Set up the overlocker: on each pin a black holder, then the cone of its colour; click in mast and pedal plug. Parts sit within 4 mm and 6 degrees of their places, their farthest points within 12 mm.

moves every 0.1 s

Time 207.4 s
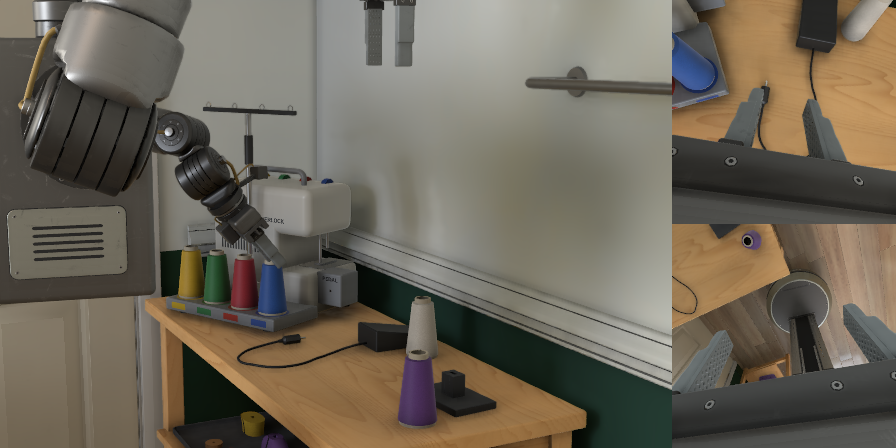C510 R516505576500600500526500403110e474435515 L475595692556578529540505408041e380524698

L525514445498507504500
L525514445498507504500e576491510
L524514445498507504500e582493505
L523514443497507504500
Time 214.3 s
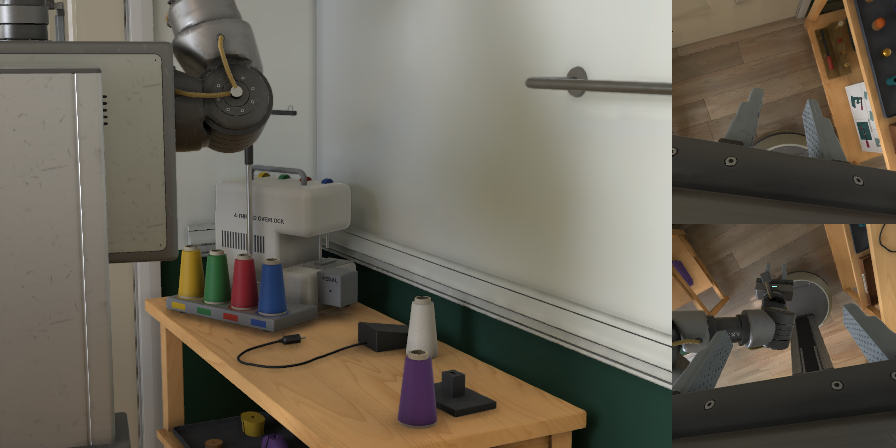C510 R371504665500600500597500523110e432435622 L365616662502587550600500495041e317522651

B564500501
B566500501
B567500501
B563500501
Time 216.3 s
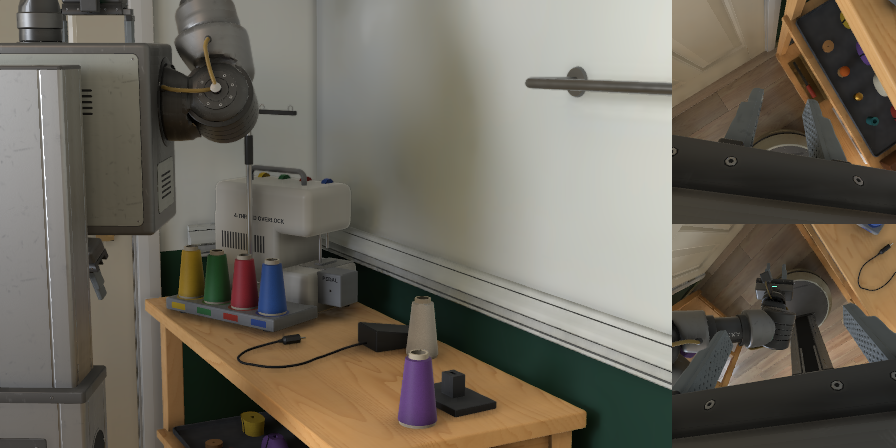C510 R392505722500600500600500494110e437435662 L385616721517587547594500466041e336522724

B500500421
R501500499 B500500419
B500500417
B500500416
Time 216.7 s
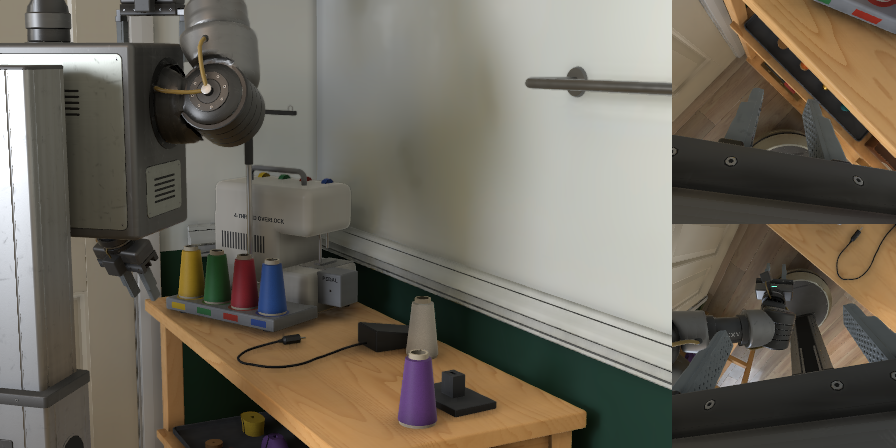C510 R420505719500600500596500470110e449435650 L412616719527587542583500445041e365522734

B500500415
B500500417
B500500421
B500500425
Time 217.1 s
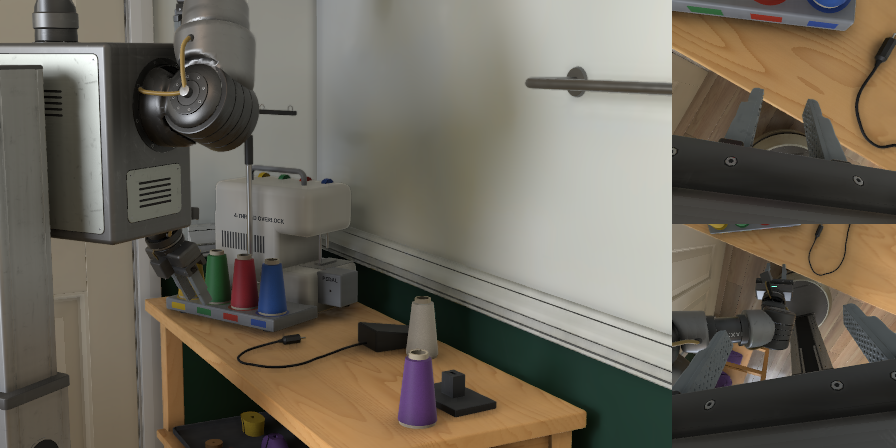C510 R446505709500600500586500448110e457435635 L439616711536587534568500426041e397522736

B500500431
B500500436
B500500442
B500500450
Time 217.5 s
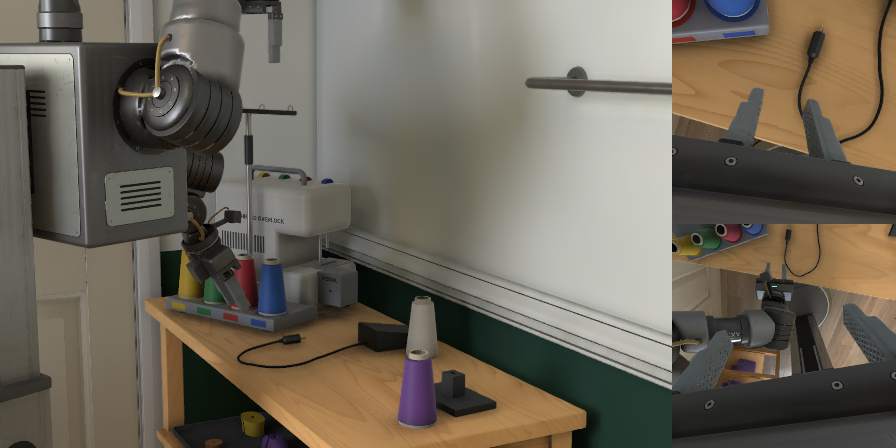C510 R464505696500600500574500433110e461435622 L457616700542587526552500415041e421522733

R499500501 B500500457
B500500466
R498500501 L499500501 B500500475
B500500485
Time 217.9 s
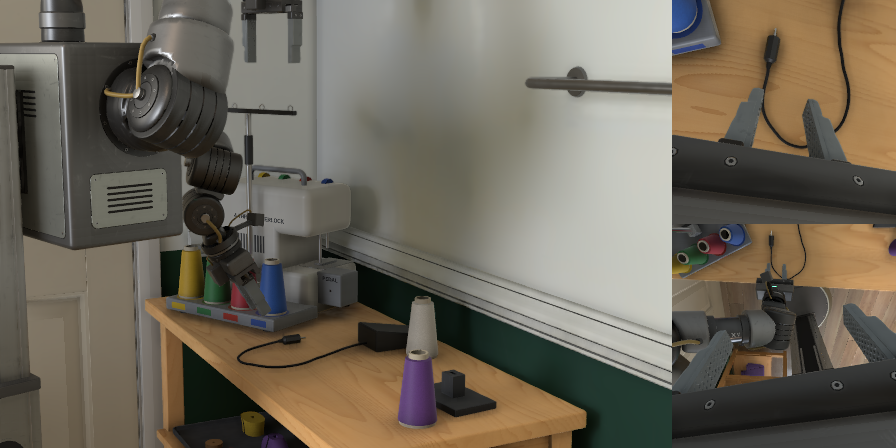C510 R473505688500600500566500425110e462435615 L467616693545587522543501410041e434522729

R498500501 L498500501
hold
hold
hold
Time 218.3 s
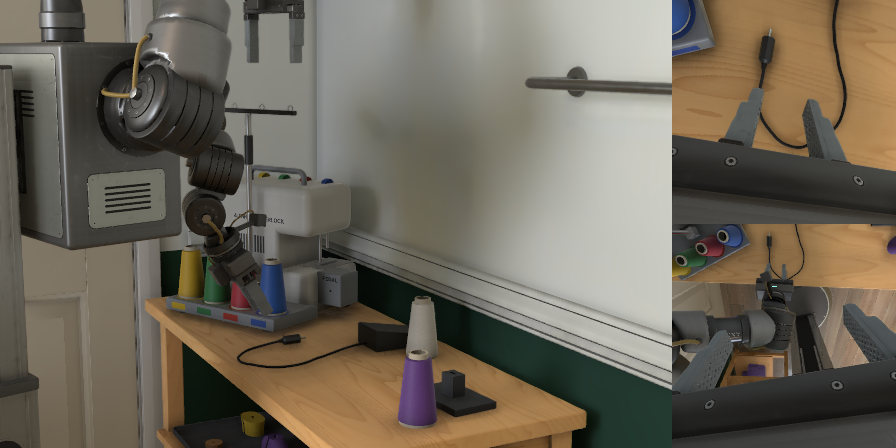C510 R473505688500600500566500425110e462435614 L467616692545587521542500409041e435522729

hold
hold
R502505505501500501460 L504500504
R504511513503501502460 L509500510
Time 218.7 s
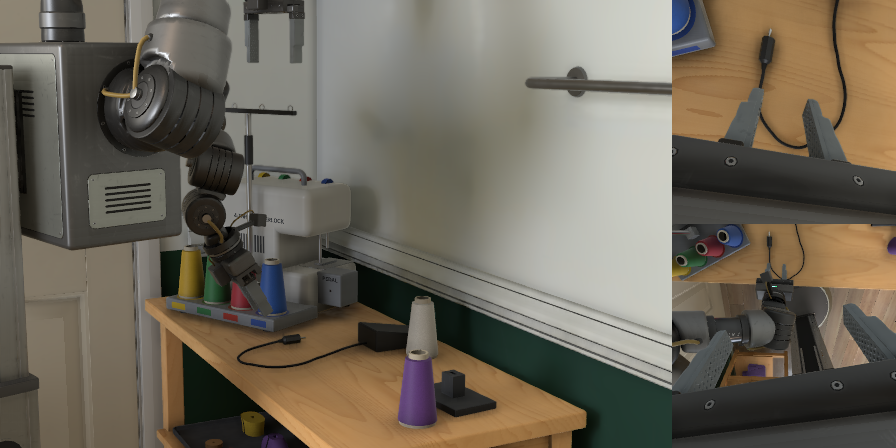C510 R474505688500600500566500425110e463436614 L468616692545587521542500409041e435522729

R508521526506503504460 L517502520500499500500
R511529537509504505460 L523506527
R514535545512504507460 L526513530500499500500
R516538548513505508460 L524518527
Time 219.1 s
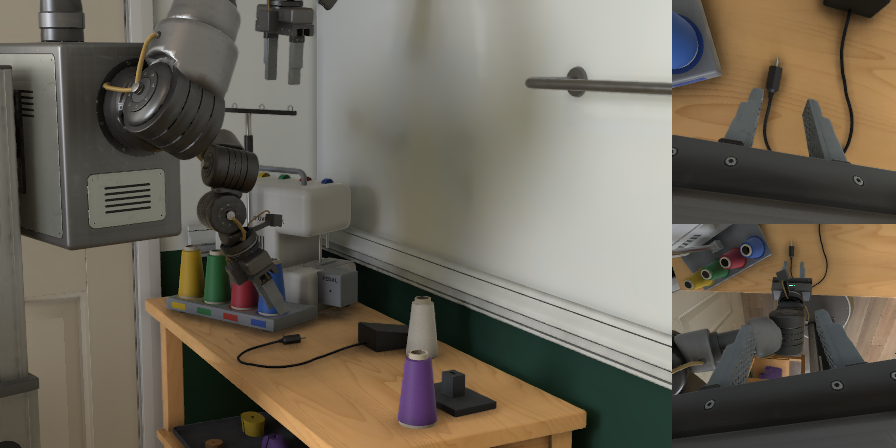C510 R477515700494599511562512423053e472442621 L475619701545587522543501410041e428524736

R517538550514505508460 L515519518
R516539550514506508462 L507516508
R515538550514505509500 L501510502
R515538549513505509500
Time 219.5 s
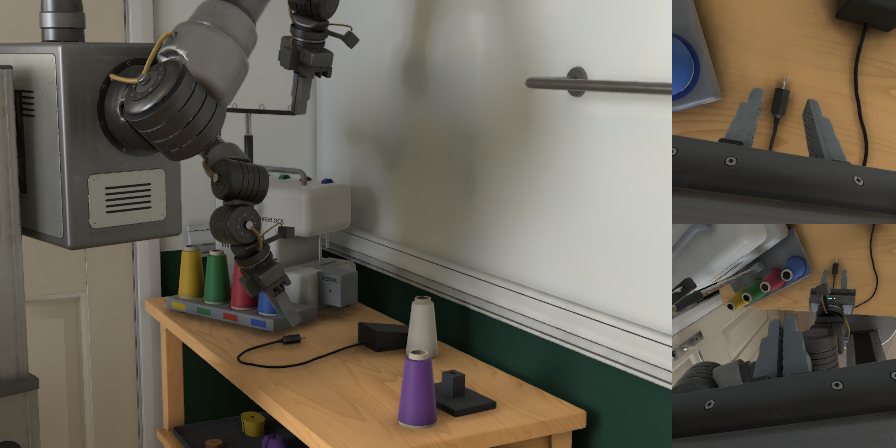C510 R484530719485595528554532422000e486456631 L480625706545587522543501410041e426530738

R516538549514505510500
R515538549513505510500
R514538550514505510500
R512538550514505510500
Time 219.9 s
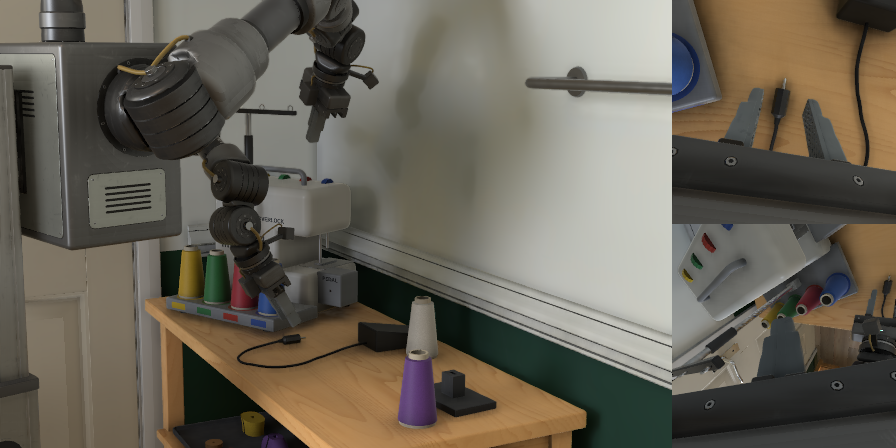C510 R490544738475586545544551426000e495475640 L480625706545587522543501410041e425530738

R504537547513505509500 L500500500
R496534542511504507500
R490525530508502504500
R488517519506501502500
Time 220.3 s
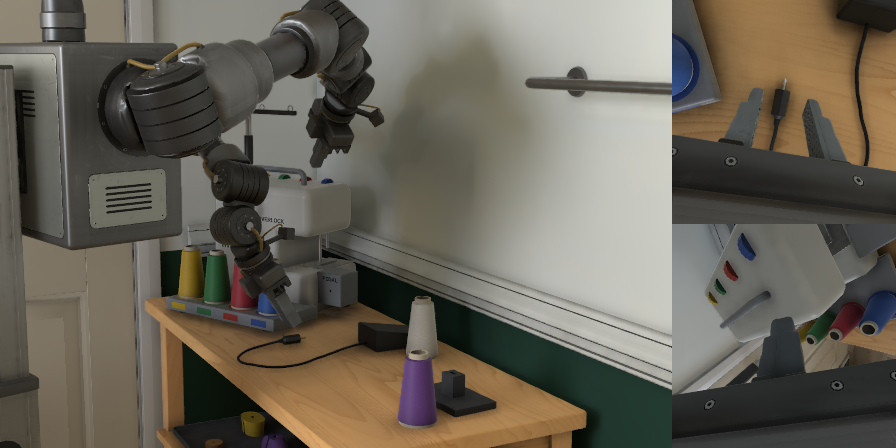C510 R490557754470576557535565432000e496494648 L480625706545587522543501410041e425530738

R492507509503501501500
R496503503
R500499500
hold
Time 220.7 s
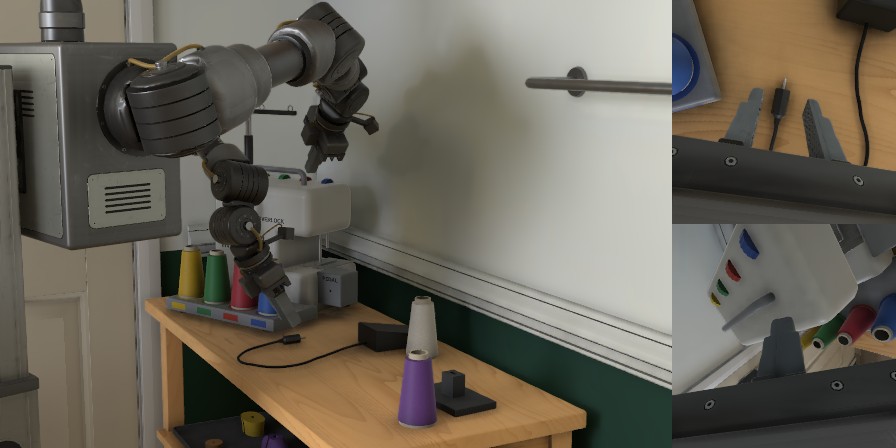C510 R488559756470575559534567433000e495497650 L480625706545587522543501410041e425530738

hold
L500505500e501502499
L500511500e501506498
L501517500
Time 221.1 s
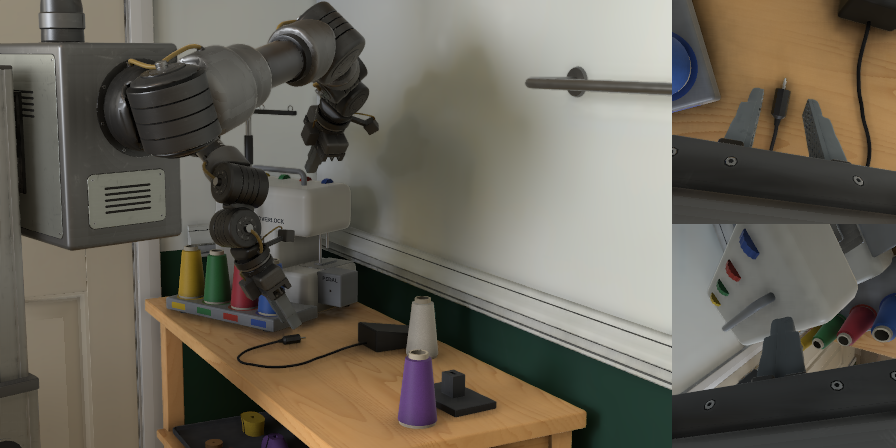C510 R488559756470575559534567434000e496497649 L480627706545587522543500410041e426531738

L501520500
L500519500499499500500
L500516500
hold
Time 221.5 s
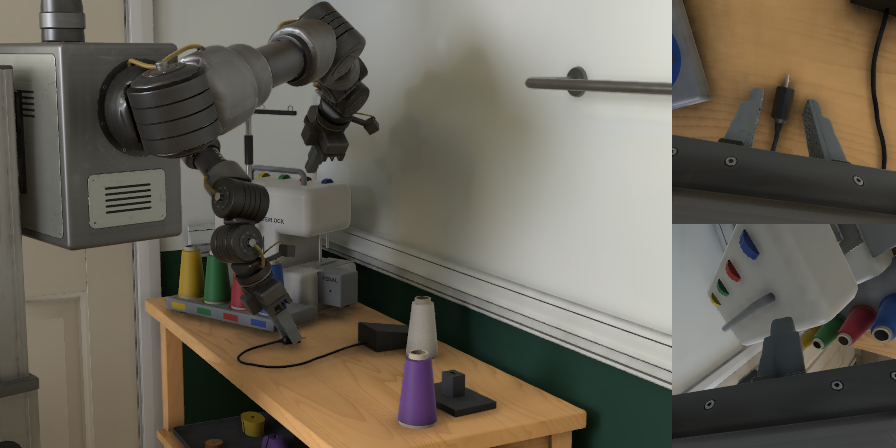C510 R488559756470575559534567434000e496497649 L480634706545587522544500410041e425536737

L500504500
hold
L499500500500500500460
hold
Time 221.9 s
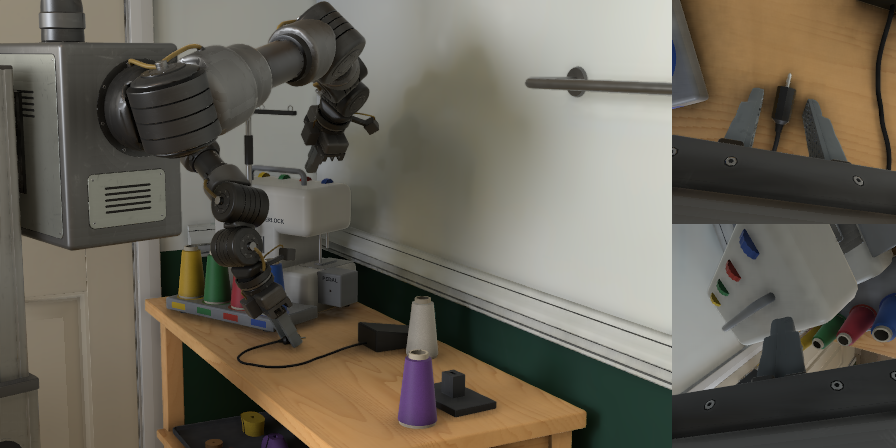C510 R488559756470575559534567434000e496497649 L480635706545587522544500410041e425537737

hold
hold
hold
hold
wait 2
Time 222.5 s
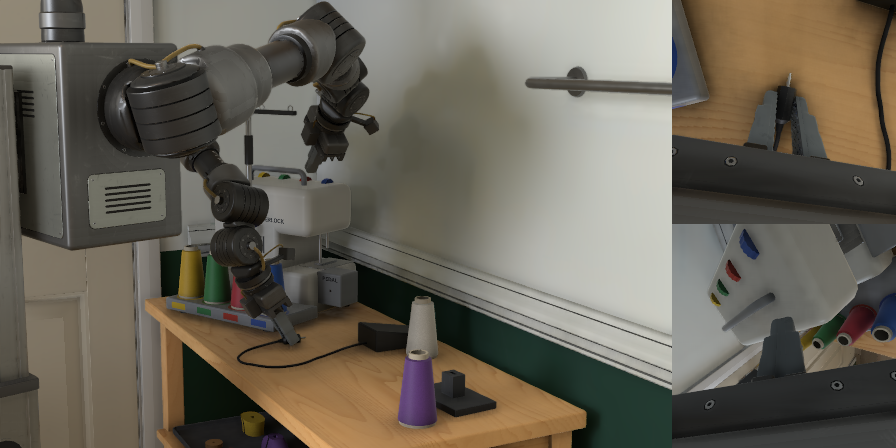C510 R488559756470575559534567434000e496497649 L480635706545587522544500410016e425537737

R499503502 L500495500
R499507504 L500489500501499500500
R498512507 L502483502503496501500
R497514508 L503481505504492503500
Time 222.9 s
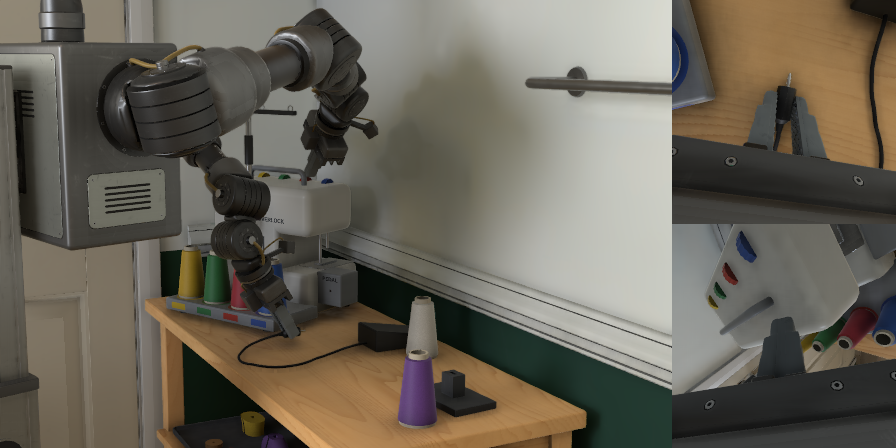C510 R487562758469575559534567433000e494499651 L480631707543587525546502411016e426535737

R497513507 L506477513507488505500
R499510505 L507476519509485507500
R499506503 L510477522510484508500e529481470
L511481522510484508500e530480465
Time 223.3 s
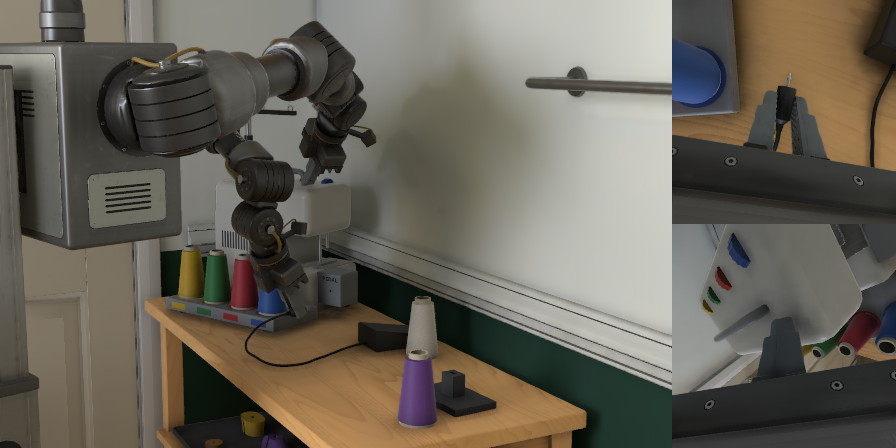C510 R487566760469575559534567434000e492504653 L483622714530586541561515423016e435528729

L514484523510484508500
L515486525510484508500
L515492533508486508500
L513499542507489508500
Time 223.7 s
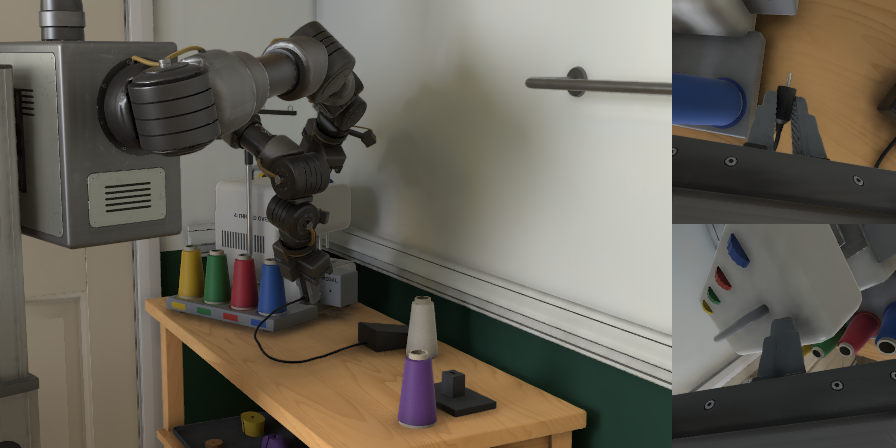C510 R487566760470574559534567434000e492504653 L489618724511583555573531439016e443525717

L510506548506494507500
L508510545505499505500
L505509536504500503500
L504506523503500502500
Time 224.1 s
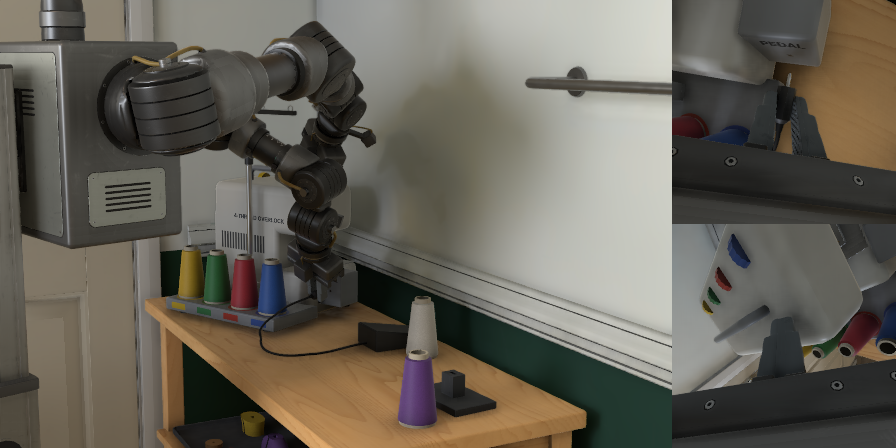C510 R487566760470575559534567433000e492504653 L492621740503580560573540444016e445529714

L503503511
hold
hold
hold
R499502499 L502500502
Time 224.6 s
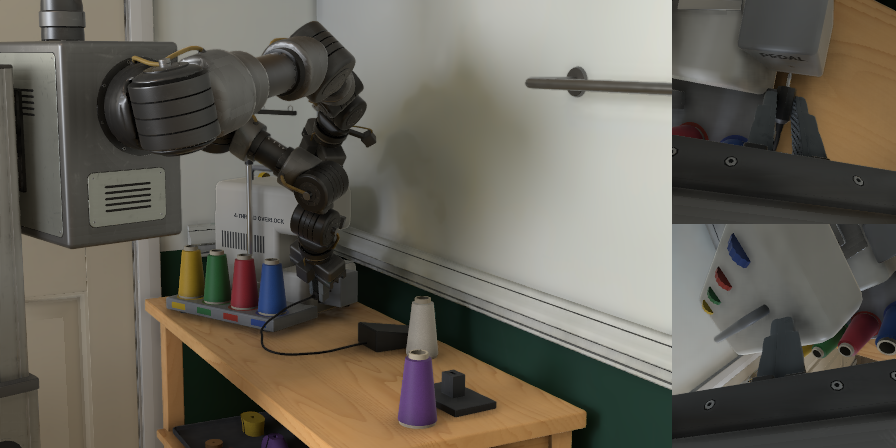C510 R487566760470575559534567434000e492504653 L493622742503579561572541444016e445531713

R498504498 L504499504499500501500
R499504498 L505499505
L505500505
R500500499501500500500 L503500504
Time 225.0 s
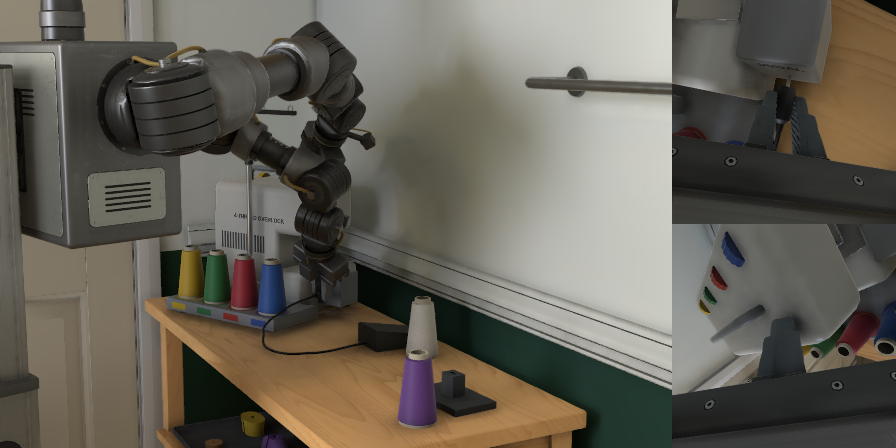C510 R486567759470575559534567434000e492504653 L494622744502580560572541444016e445531712

L502500502
hold
hold
hold
hold
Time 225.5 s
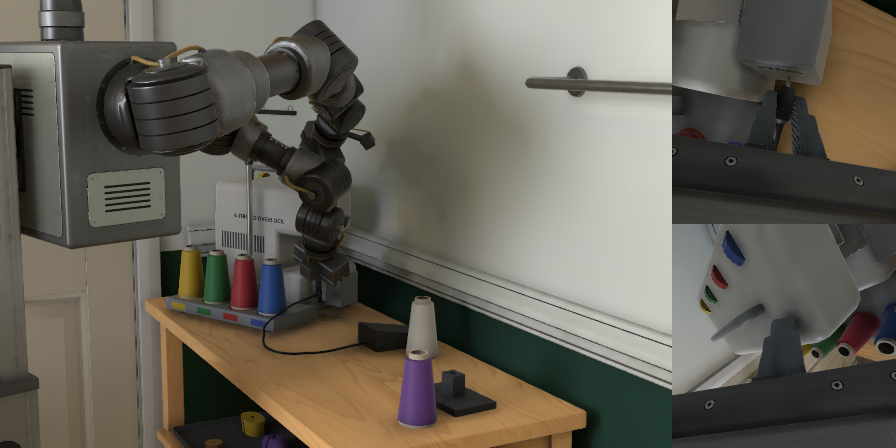C510 R486567759470574560534567434000e493504653 L494622744502580560572541444016e445531712

R498506498 L503500504
R496511495 L506500507
R495514493 L508500509
R493518491 L509500510
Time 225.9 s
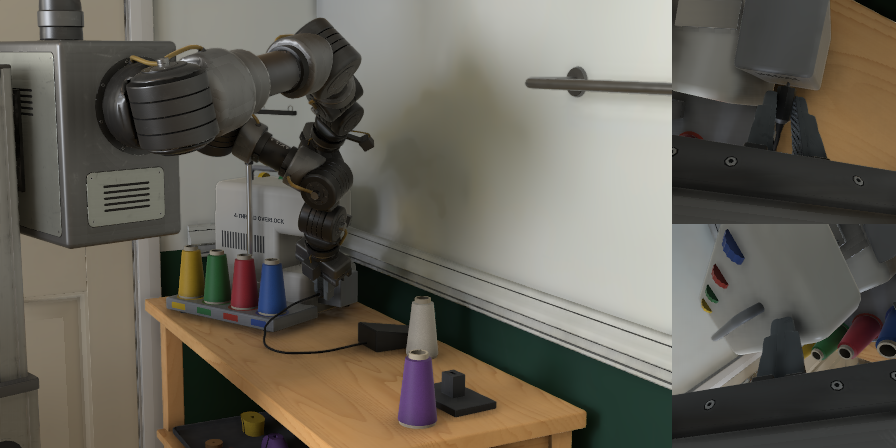C510 R486567759471572563533569436000e494503652 L495622745501580560572541444016e446532711

R493519491 L510500511
R493520491495498501500 L510500513
L510500512
hold
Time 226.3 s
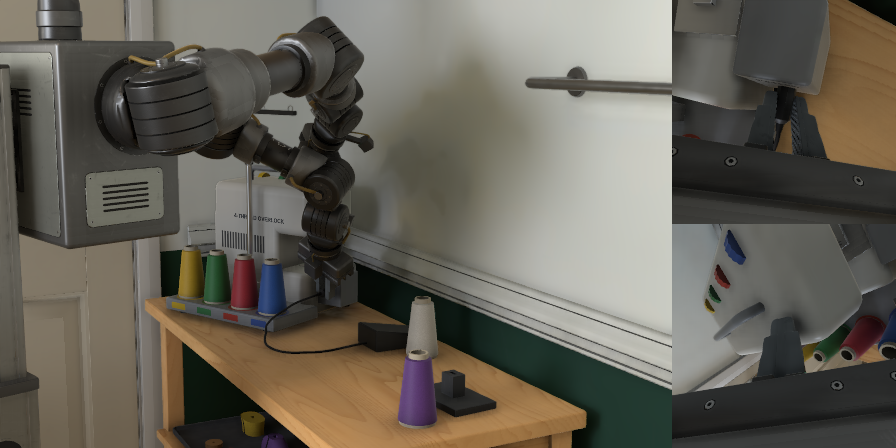C510 R486567759472571565533570437000e496503651 L496622746500580559572541444016e446533710

hold
R493520491
hold
R494517493 L507500509
R496512495 L505500506
R498507498 L503500503
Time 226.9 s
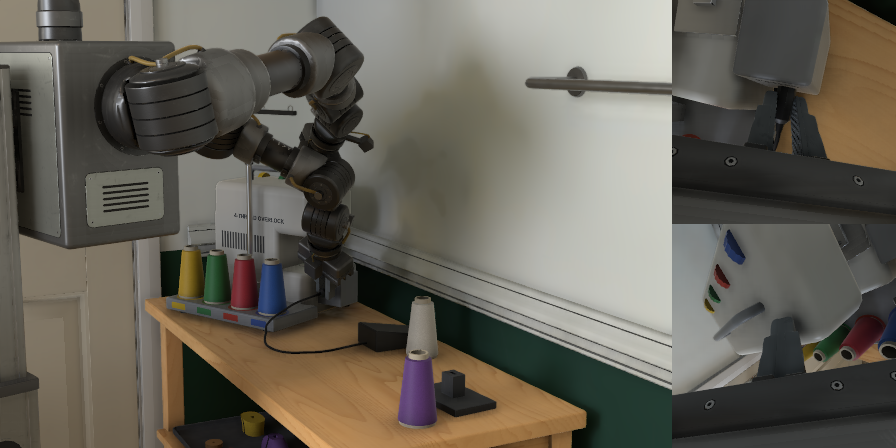C510 R486567759471571564533570436000e496503651 L496622746500580560572541444016e446533710

R500502501 L500500500
R501500502 L499500498
R502499502
hold
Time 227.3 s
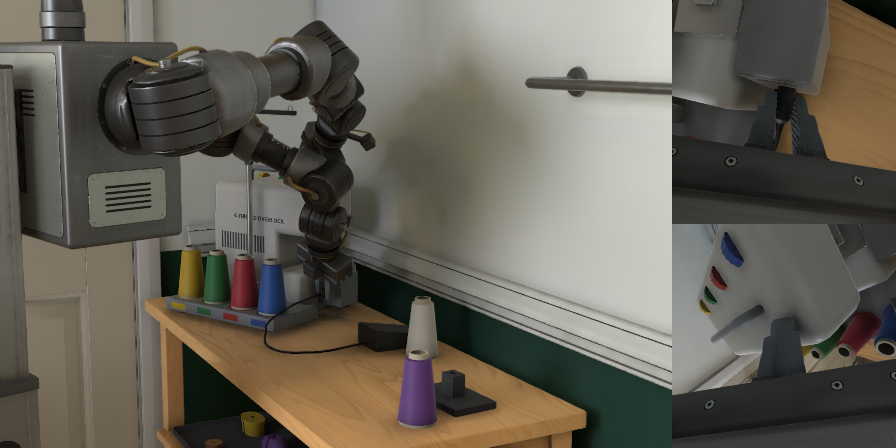C510 R486567759469574560533567434000e493504653 L496622746502579561572541444016e445532712

hold
hold
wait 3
R499499499
hold
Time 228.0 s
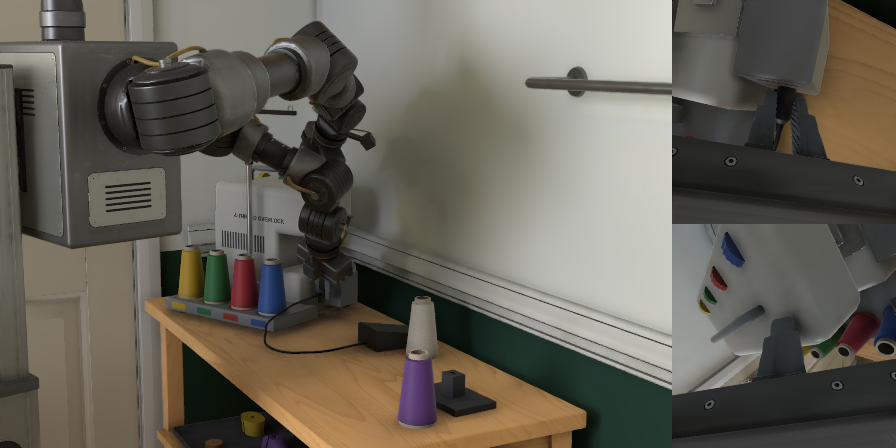C510 R486567759469574560534567434000e493504653 L496622746502579561572541444016e445532712

hold
hold
L500500498
L500500499500500500514
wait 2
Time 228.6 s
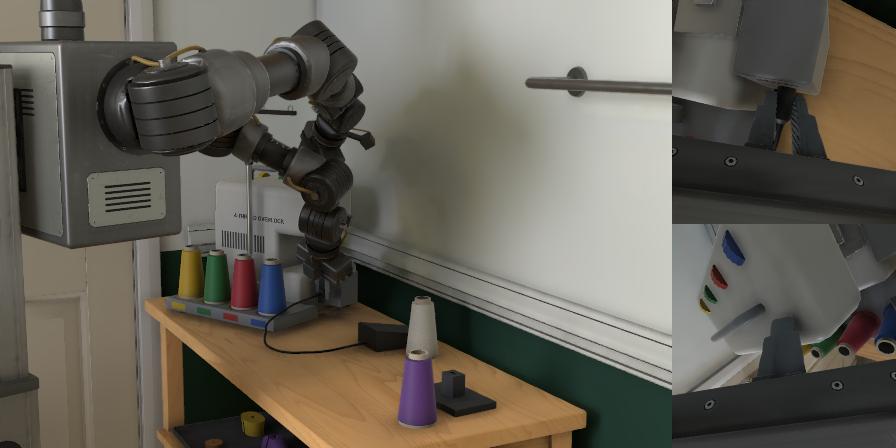C510 R486567759469574560534567434000e493504653 L496622746502579561572541444020e445532712

hold
hold
hold
R503494497 L500495497
R506487494 L500489492
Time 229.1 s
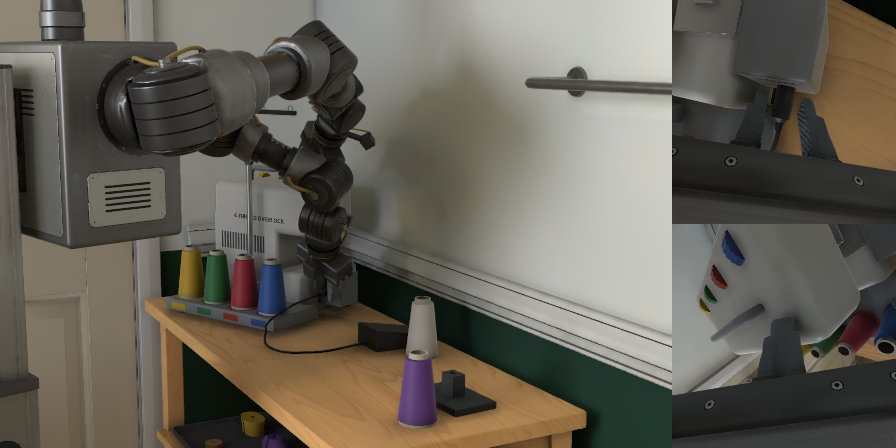C510 R486567759469574560534567434000e493503653 L496621746502579561572541444030e445532712

R511475486 L499482486
R515469477500500500540 L497480481501500499500
R518470467500500500540 L491486474501499498500
R517476462500500500540 L485495466
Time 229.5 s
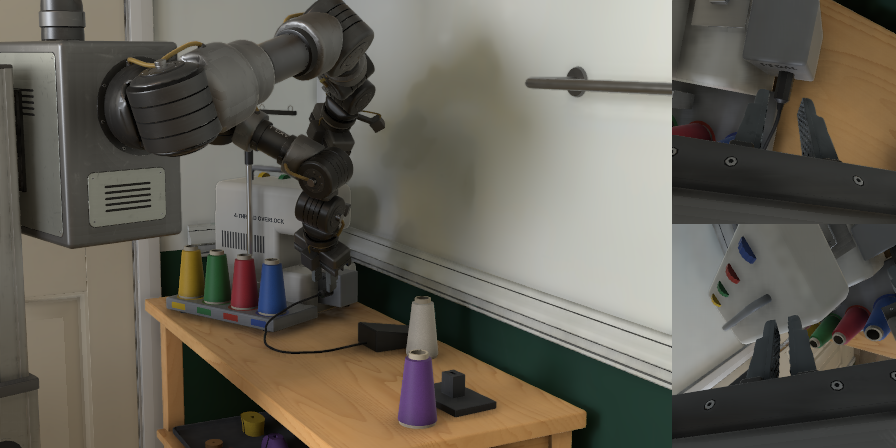C510 R491557751470574560534567434018e500492645 L494615739503579561573540444030e446526713

R513485467500500500540 L481502463499500498500e502489498
R509491477500500500528 L481502464498500499530e504483494
R504497488 L485495474e507477489
Re503497496 L492487486501499500500e507477487
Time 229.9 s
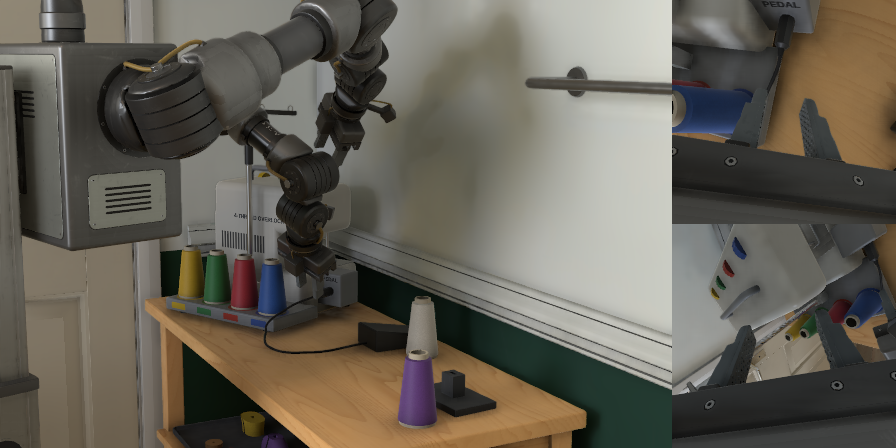C510 R495552741470574560534567434060e507484636 L487615726505580560573538444041e447521711

L502486502502499501500e505484490
L509491514502499502500
L516497525500500503500
L519500529499501502500
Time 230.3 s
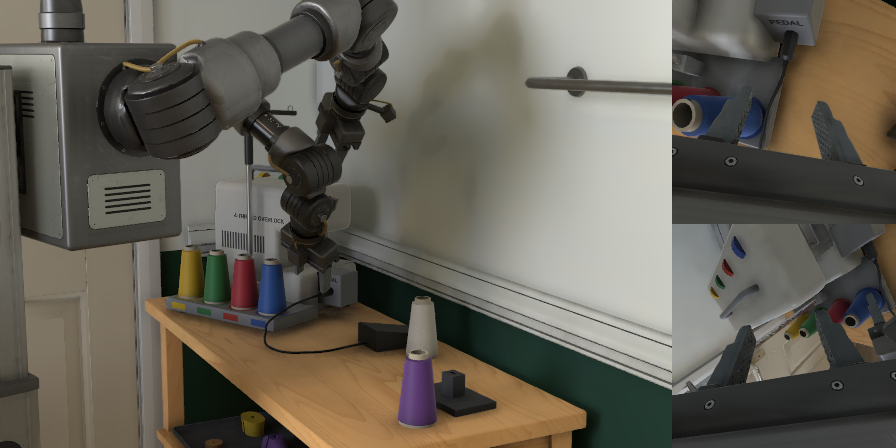C510 R495552741470574560534567434060e507484636 L490611729503579562573540445060e448517708

L517499525498501501500
L512495516499501501500
L506495508
R500499499
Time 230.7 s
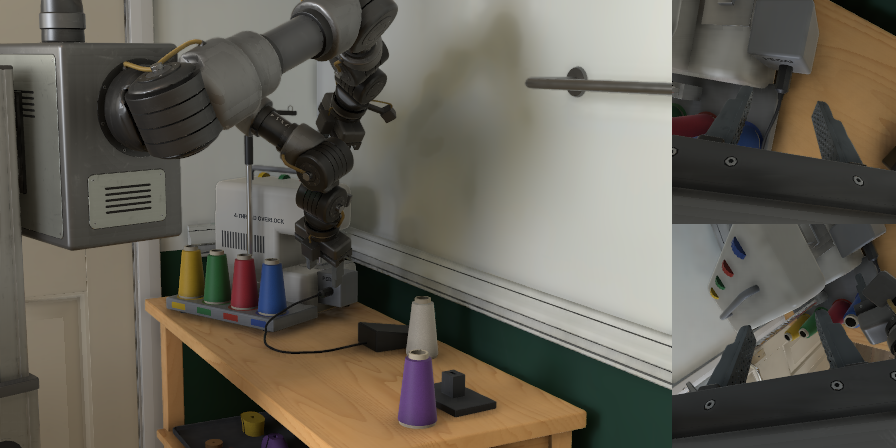C510 R495552741470574560534567434060e507484636 L495610737502580561572541444060e448518708

hold
hold
L500500500
hold
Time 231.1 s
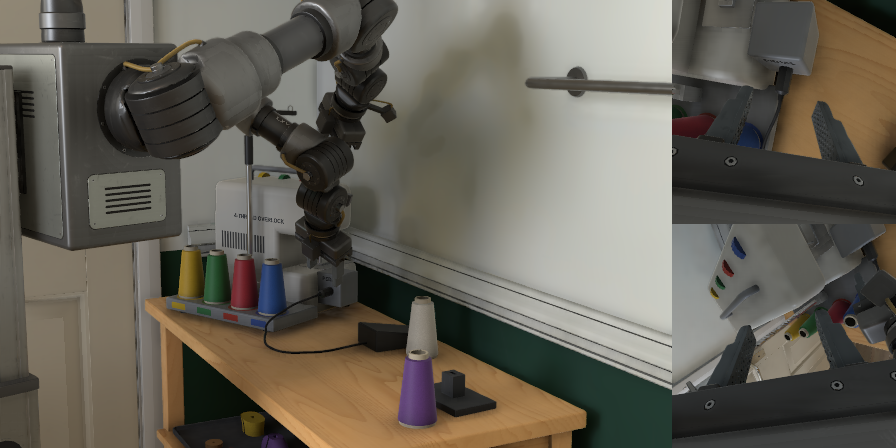C510 R495552741470574560534567434060e507484636 L495610737502580561572541444060e448518709

hold
hold
hold
hold
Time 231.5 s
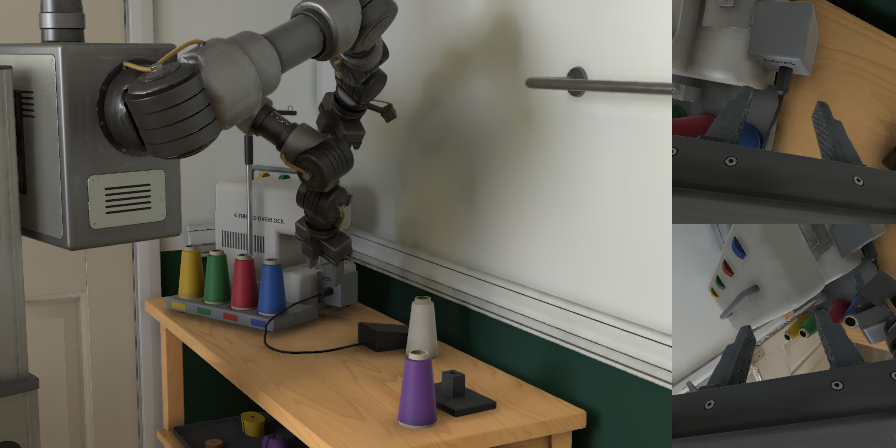C510 R495552741470574560534567434060e507484636 L495610737502579561572541444060e448518709

hold
hold
hold
hold
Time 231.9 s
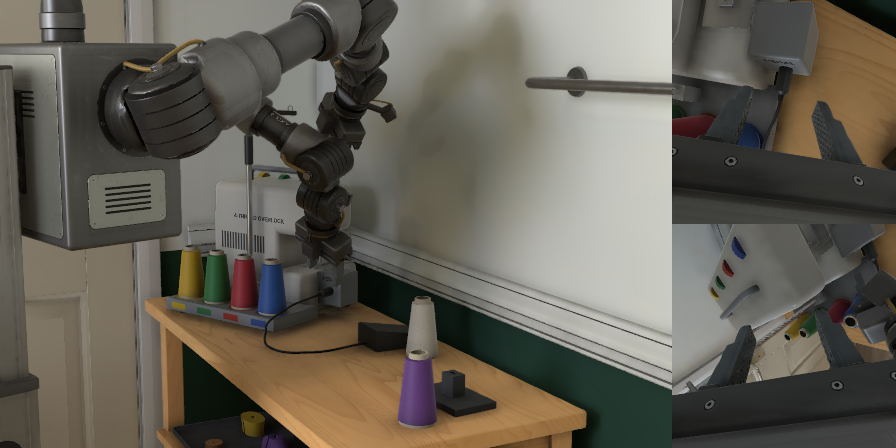C510 R495552741470574560534567434060e507484636 L495610737502580561572541444060e448518709

done
